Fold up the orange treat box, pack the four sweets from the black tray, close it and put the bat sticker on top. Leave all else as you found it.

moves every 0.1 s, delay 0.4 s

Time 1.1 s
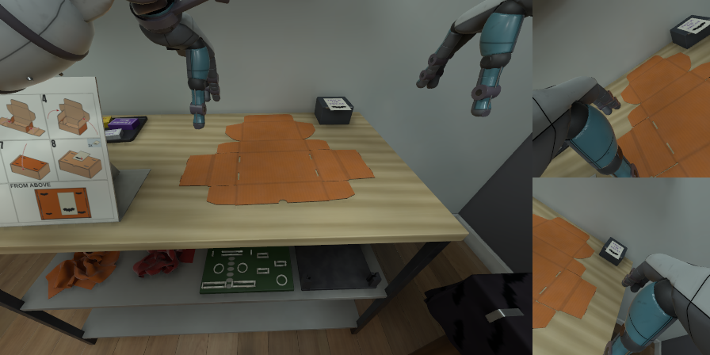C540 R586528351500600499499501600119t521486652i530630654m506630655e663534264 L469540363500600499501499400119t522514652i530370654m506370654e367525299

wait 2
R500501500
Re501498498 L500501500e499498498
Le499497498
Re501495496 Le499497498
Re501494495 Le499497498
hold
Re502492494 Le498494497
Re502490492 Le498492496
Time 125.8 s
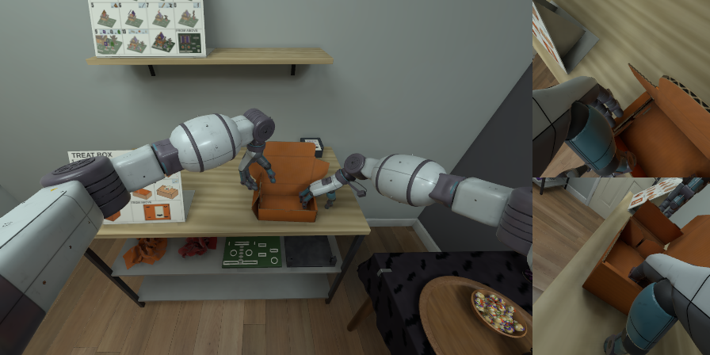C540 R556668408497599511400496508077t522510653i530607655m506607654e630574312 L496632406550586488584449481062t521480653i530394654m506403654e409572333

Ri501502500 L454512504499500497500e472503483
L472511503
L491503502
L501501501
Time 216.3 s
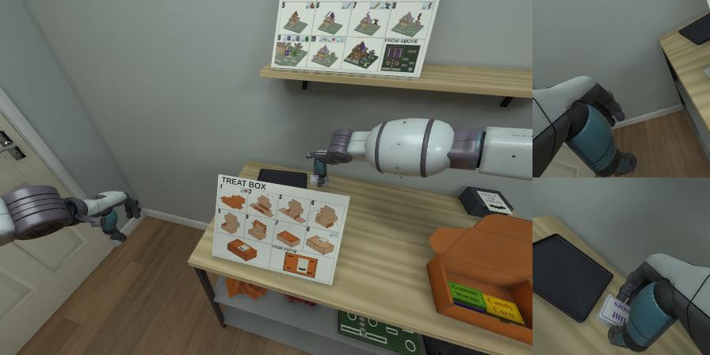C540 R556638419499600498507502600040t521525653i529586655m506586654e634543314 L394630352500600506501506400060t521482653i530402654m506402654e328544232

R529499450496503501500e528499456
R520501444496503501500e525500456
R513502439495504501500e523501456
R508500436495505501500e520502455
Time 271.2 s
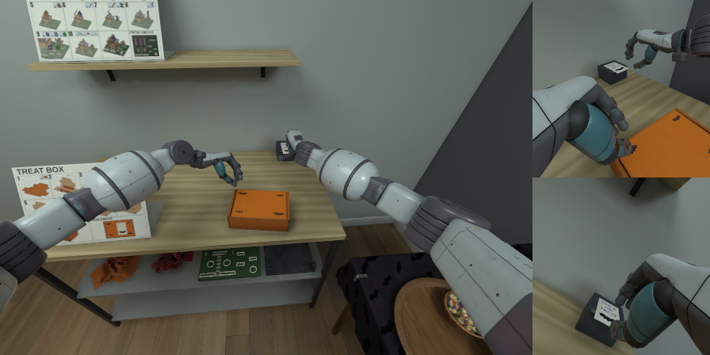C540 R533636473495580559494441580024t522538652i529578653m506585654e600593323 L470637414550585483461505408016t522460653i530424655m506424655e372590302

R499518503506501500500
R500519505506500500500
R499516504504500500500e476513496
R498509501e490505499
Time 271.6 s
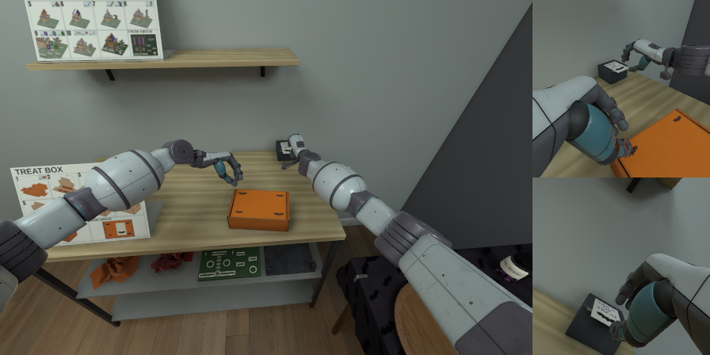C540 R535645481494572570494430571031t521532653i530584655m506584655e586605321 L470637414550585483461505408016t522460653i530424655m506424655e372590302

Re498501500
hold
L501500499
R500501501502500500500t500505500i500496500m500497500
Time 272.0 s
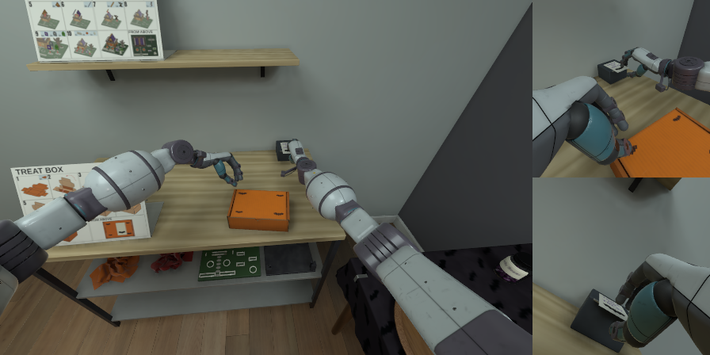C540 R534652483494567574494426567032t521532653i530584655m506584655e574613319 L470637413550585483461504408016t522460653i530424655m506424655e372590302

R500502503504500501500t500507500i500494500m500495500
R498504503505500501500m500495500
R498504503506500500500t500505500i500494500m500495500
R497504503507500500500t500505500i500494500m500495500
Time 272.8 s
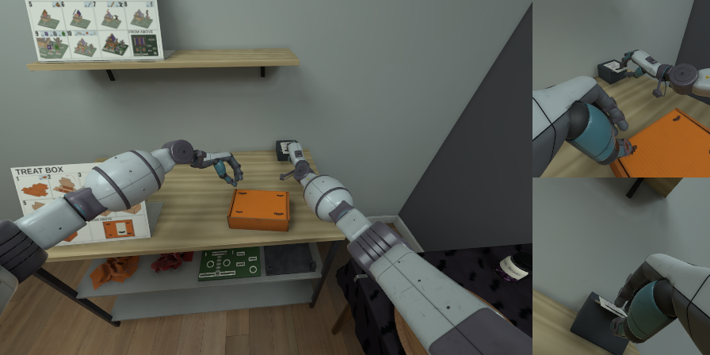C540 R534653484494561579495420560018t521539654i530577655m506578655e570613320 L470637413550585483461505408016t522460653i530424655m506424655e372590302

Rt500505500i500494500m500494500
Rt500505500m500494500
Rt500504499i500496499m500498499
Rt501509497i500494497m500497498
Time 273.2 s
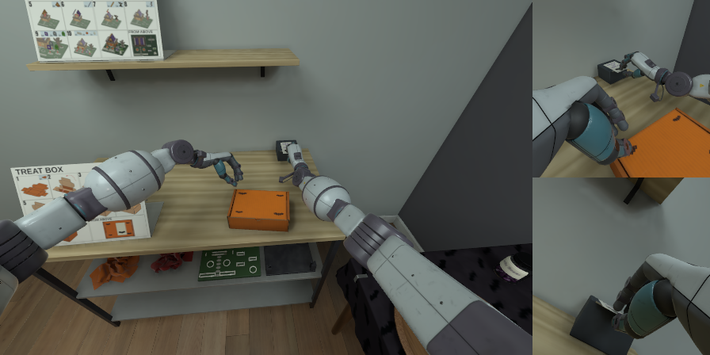C540 R533653485493556583496417556004t521545654i530569655m506571655e568609323 L470637413550585483461504408016t522460653i530424655m506424655e372590302

Rt501507498i500494498m500498499
hold
hold
hold
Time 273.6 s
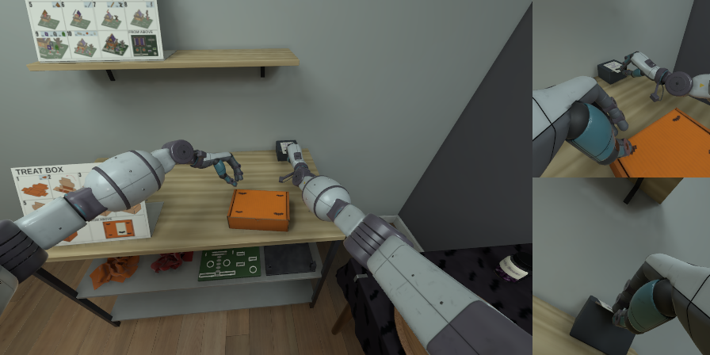C540 R533653486493556583496417556000t521550653i530565655m506565654e568609323 L470637413550585483461505408016t522460653i530424655m506424655e372590302

R500498498i500495498
R500493494
R501489492t501503499i500498499
R502486491t501504499
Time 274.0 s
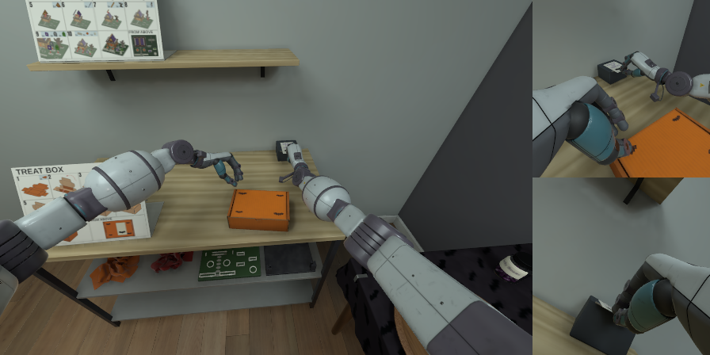C540 R533653486493556583496417556000t521552653i530563655m506564654e568609323 L470637414550585483461505408016t522460653i530424655m506424655e372590302

R502481491
R500477492t502506498i499495498
R500472493m500499499
R501469495t502507498
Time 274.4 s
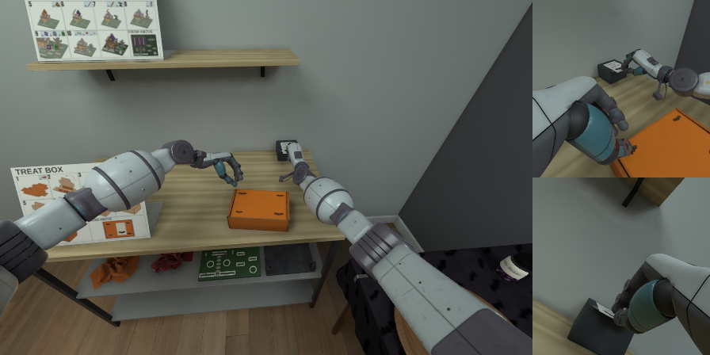C540 R533650483493556583496417556000t520551653i530564655m506564654e571613319 L470637413550585483461504408016t522460653i530424655m506424655e372590302

R501465499t502509497i500493497m500498499
R500464503t502504499i500496499m500499500
R500477503t501501499i500498499m500500501
Ri500499499
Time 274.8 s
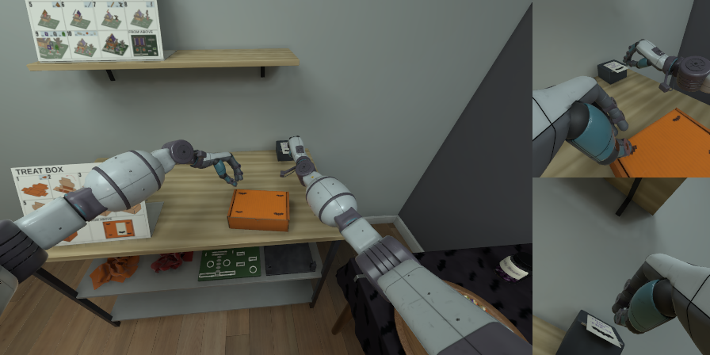C540 R534639480493556583496417556000t520552653i530564655m506564654e575619313 L470637413550585483461505408016t522460653i530424655m506424655e372590302

Rt501501499
Rm500500499
Ri500498500
hold
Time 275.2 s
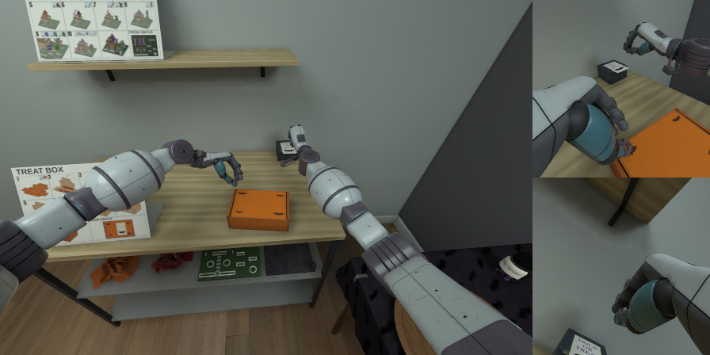C540 R534627481493556583496417556000t520551653i530565655m506564654e579617315 L470637414550585483461505408016t522460653i530424655m506424655e372590302

R500508499t501500500i499500500m500502500
R501520499t501492501i500509501m500509501e492507496
R502531498t501483501i501515501m500516502
R503533498t501481501i500517501m500513500
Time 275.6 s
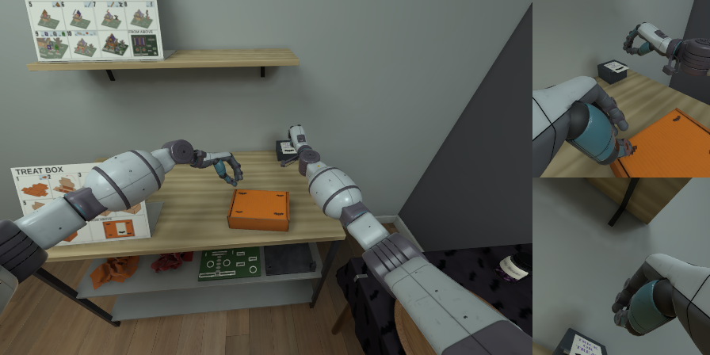C540 R534627480493556583495417555000t520551652i531565655m506564654e579617314 L470637413550585483461505408016t522460653i530424655m506424655e372590302

R501531499t500487500i500512499m500512500
R501528501
R500526504i499502499
R500526506
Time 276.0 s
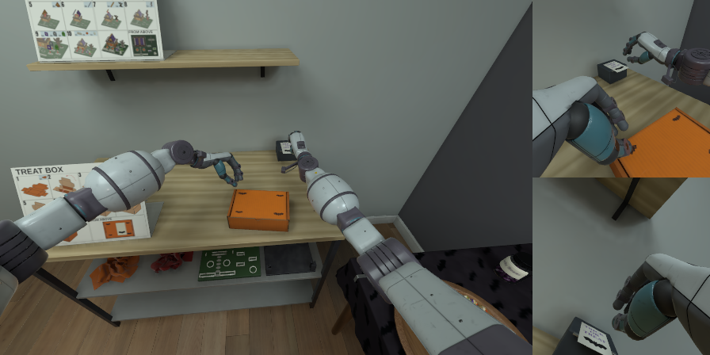C540 R534637480493556583495417556015t521540653i531575656m506576655e576620313 L470637413550585483461504408016t522460653i530424655m506424655e372590302

R499519506
hold
hold
R501500499
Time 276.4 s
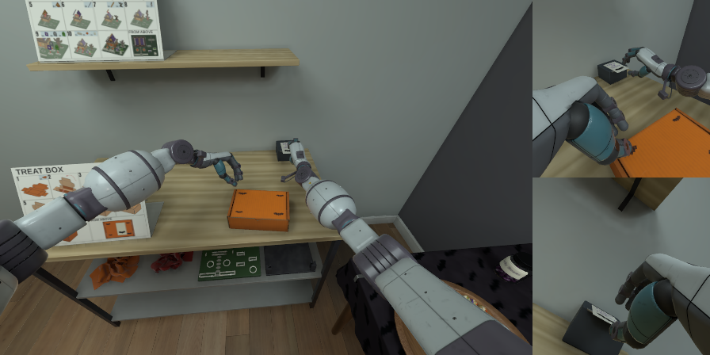C540 R535649481493556583495417555032t521531653i530584655m506584655e573619314 L470637413550585483461505408016t522460653i530424655m506424655e372590302

hold
hold
R499502506500499500500t500502500i500498500m500498500
R498503512t500506500i500495500m500495500
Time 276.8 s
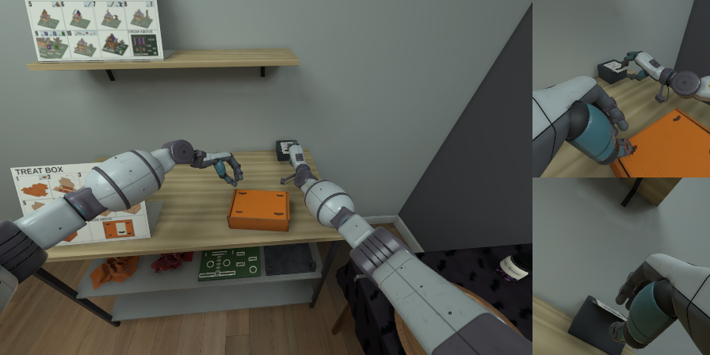C540 R535652482493556583496417556032t521531653i530584655m506584655e572615317 L470637413550585483461505408016t522460653i530424655m506424655e372590302

R498502514m500495500
R499504513i500495500m500495500
R498506513t500504500i500495500m500495500
R499502513i500495500m500495500
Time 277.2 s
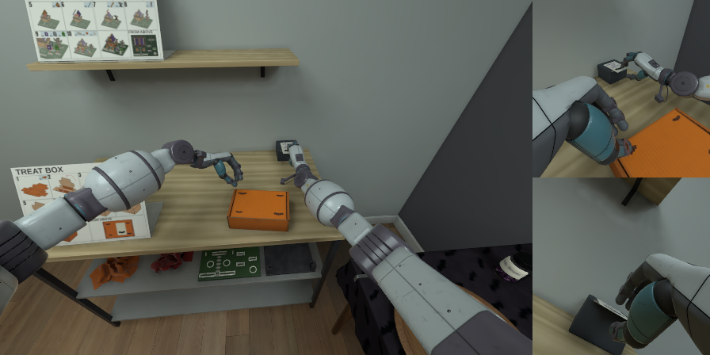C540 R534653482493556583495417556032t521531653i530584655m506584655e571614318 L470637413550585483461504408016t522460653i530424655m506424655e372590302

R500498509t500504500i500495500m500495500
Rt500504500i500495500m500495500
Rt500504500i500495500m500495500
Rt500504500i500495500m500494500
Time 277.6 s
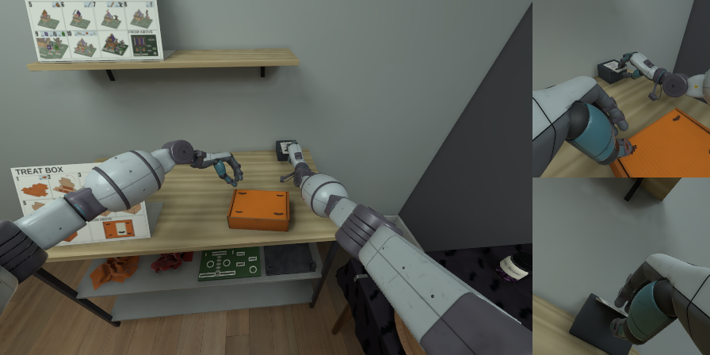C540 R534655489492555583495417555018t521538653i529576655m506577655e562604327 L470637413550585483461504408016t522460653i530424655m506424655e372590302

Rt500504500i500494500m500499500
Rt500504500i500494500
Rt500505500i500499499m500501499
Rt500503499i500496498m500497499
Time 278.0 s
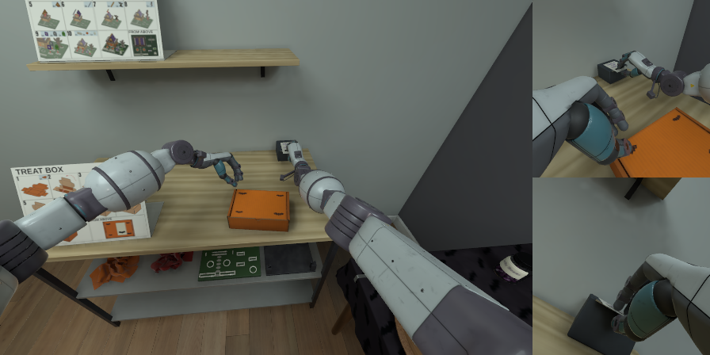C540 R534654490493556583495417556008t521543653i529571655m506571655e555599330 L470637413550585483461504408016t522460653i530424655m506424655e372590302

Rt501507498i500493498m500496499
Ri500492498
hold
hold
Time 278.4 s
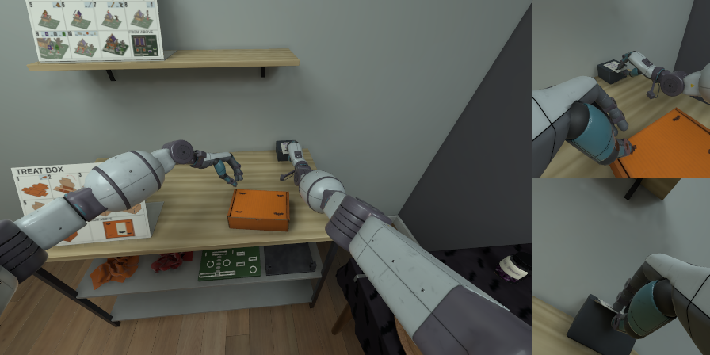C540 R534654490493556583495417556006t521543654i530568656m506570655e555599330 L470637413550585483461505408016t522460653i530424655m506424655e372590302

R499501497t501507498
R500495493i500493497
R501490490t501507498i500491497m500497499
R502485490500500500500t500508497i499490496m500495498
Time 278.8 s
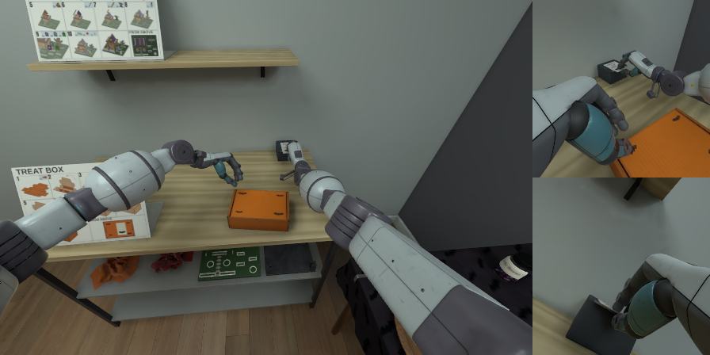C540 R534654490493555583495417555002t521545653i530567655m506569655e555599330 L470637414550585483461505408016t522460653i530424655m506424655e372590302

R501479491t500508497
R501475491t501509497
R500472493t501510497i500493498m501496498
R501469495t501511496e506513488
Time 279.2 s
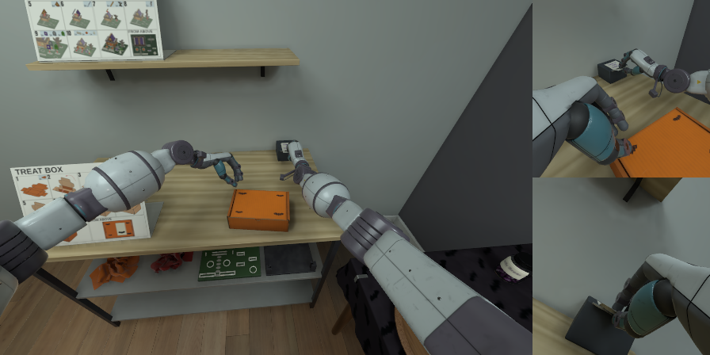C540 R534652488493556582495417556000t522548653i530566655m506568654e565606325 L470638413550585483461504408016t522460653i530424655m506424655e372590302

R501464499i500492497e507503496
R501464502e509496502
R500477502
hold
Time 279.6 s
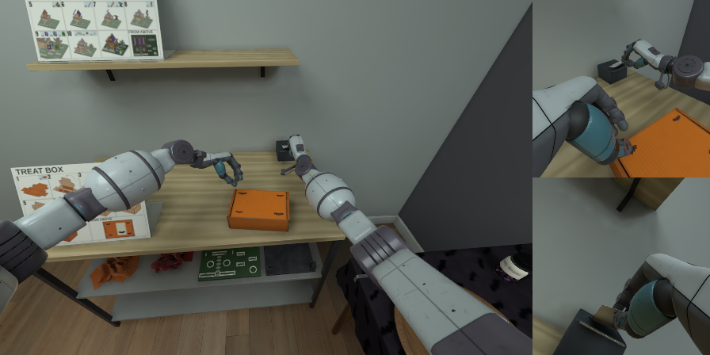C540 R534640484493556582495417556000t522548652i530564654m506566654e572615318 L470637413550585483461504408016t522460653i530424655m506424655e372590302

hold
hold
R500499500
R500500500
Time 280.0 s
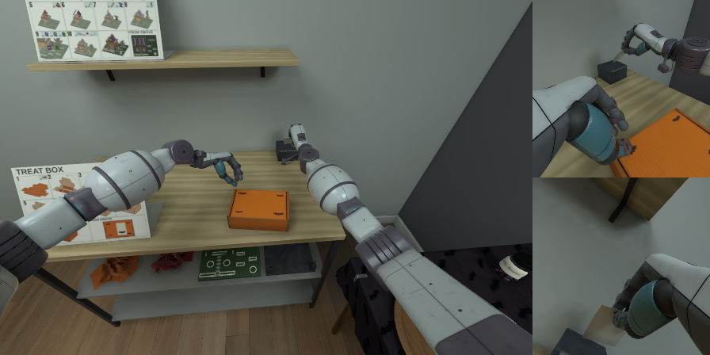C540 R535628485493556583495417555000t522548652i530563654m506566654e575614318 L470637414550585483461505408016t522460653i530424655m506424655e372590302

R497500490500501500500
R492499472500503501500
R488499457500503502500e528521473
R485498449500503502500e527522470
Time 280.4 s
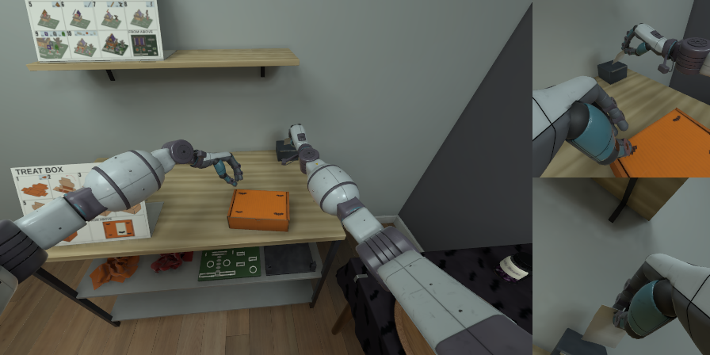C540 R535628485493556583495417555000t522548652i530563654m506566654e575615317 L470637413550585483461505408016t522460653i530424655m506424655e372590302

R484497445500504502500e521524468
R482500443500504502500e515525467
R482499444500504502500e511524467
R483496445500505503500e506523468
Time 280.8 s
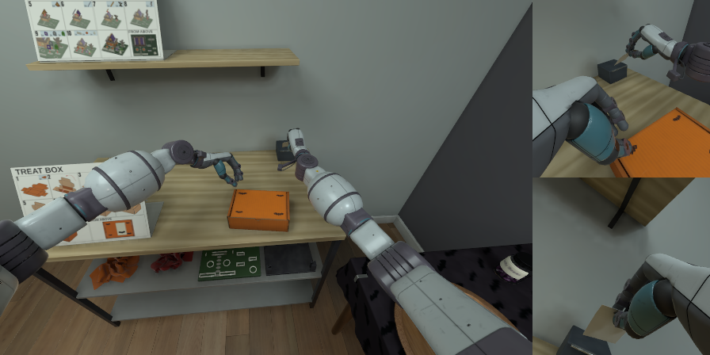C540 R531628472495556583499417556000t522548652i530563654m506566654e582620310 L470637413550585483461504408016t522460653i530424655m506424655e372590302

R484498444500505502500e503522468
R484498444500505502500e500522468
R483496444501505502500e497521469
R483498445501505502500e494520469
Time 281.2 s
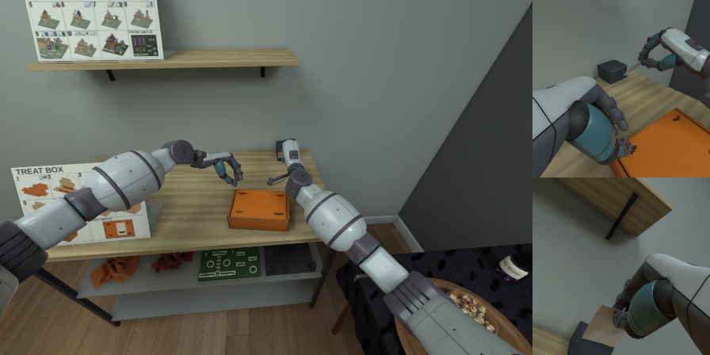C540 R523626447498556583505417556000t522548652i530563654m506566654e590631296 L470637414550585483461505408016t522460653i530424655m506424655e372590302

R482498446500504502500e492519469
R481498450500504502500e488517472
R478500456500504502500e484516476
R474503464e480514482
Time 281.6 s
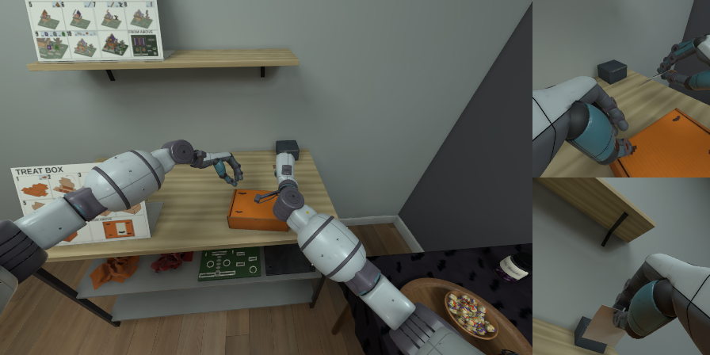C540 R516626422502556583511417555000t522548652i530563654m506566654e590640282 L470637413550585483461504408016t522460653i530424655m506424655e372590302

R471504472501502500500e478511486
R468506479e475509491
R469506485t501511497i499493498m500495498e476507495
R480506491
